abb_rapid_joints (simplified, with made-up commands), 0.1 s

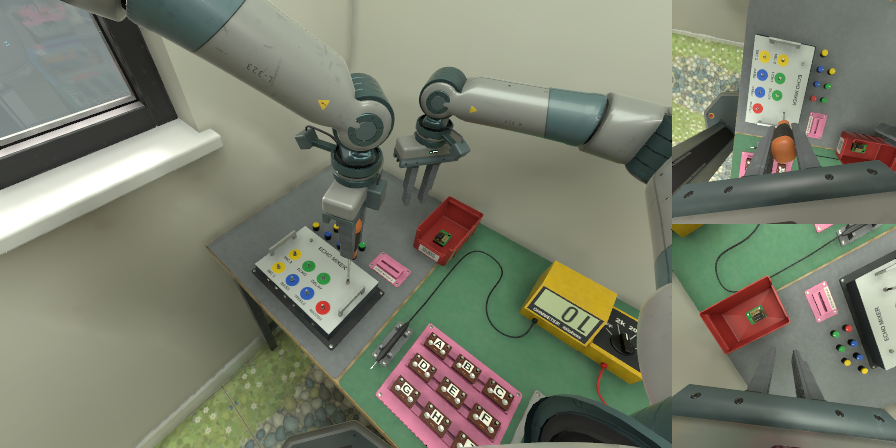R joints 84 51 -87 102 -94 89 -128, 605 -312 123, 0 0 -100, 1 100 0, 30. L joints 123 -6 -120 107 -61 53 147, 452 -115 189, 0 0 -100, 81 -59 0, 29. Torso joints 707. Base. Head -12 49. Camera 132 -19 629, 64 -13 -76, -21 -98 0
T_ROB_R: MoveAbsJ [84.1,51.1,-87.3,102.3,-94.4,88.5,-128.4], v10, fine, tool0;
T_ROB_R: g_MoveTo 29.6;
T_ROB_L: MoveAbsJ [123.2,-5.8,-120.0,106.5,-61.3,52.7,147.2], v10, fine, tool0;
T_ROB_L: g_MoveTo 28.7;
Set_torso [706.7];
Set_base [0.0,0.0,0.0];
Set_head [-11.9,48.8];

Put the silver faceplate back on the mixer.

T_ROB_R: MoveAbsJ [84.1,51.1,-87.3,102.1,-94.3,88.6,-128.5], v10, fine, tool0;
T_ROB_L: MoveAbsJ [120.0,-4.7,-117.8,106.7,-65.1,55.4,126.7], v150, fine, tool0;
T_ROB_L: g_MoveTo 0.0;
Set_base [0.0,0.1,0.0];
Set_head [-11.8,48.7];
